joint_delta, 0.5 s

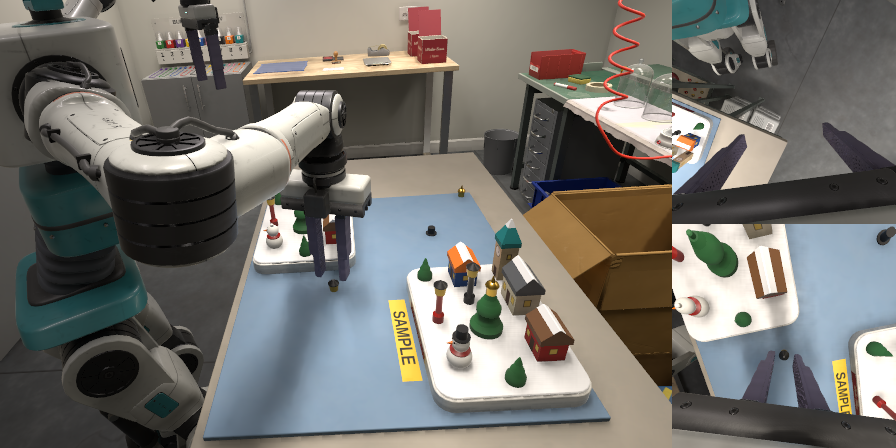R joints 68 86 -75 128 -96 85 5, 327 -364 51, 0 0 -100, 60 -80 0, 31. L joints 131 54 -105 114 -61 97 -121, 373 235 264, 0 0 -100, 0 100 0, 128. Torso joints 372. Base. Camera 42 -856 473, 45 74 -51, 83 -55 -6

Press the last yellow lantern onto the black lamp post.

R468491479489464461503500 B500500500
